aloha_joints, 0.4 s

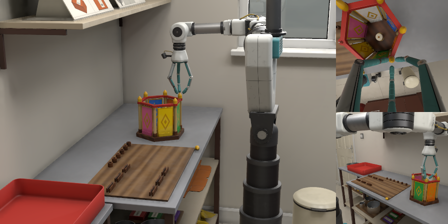R joints 104 82 -106 84 -89 87 -50, 469 -538 210, -1 -1 -100, -61 -79 1, 23, tips 0 -18 199, 16 9 199, -15 9 199. Torso joints 365. Base. Camera -195 1854 793, 28 -92 -27, -96 -29 -1
[1.821, 1.423, -1.844, 1.472, -1.549, 1.526, -0.872, 0.13, 0.000, -0.018, 0.199, 0.016, 0.009, 0.199, -0.015, 0.009, 0.199, 0.365, 0.000, 0.000, 0.000]

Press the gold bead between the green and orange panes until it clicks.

[1.825, 1.431, -1.838, 1.477, -1.548, 1.528, -0.874, 0.15, 0.000, -0.020, 0.200, 0.017, 0.010, 0.200, -0.017, 0.010, 0.199, 0.365, 0.000, 0.000, 0.000]
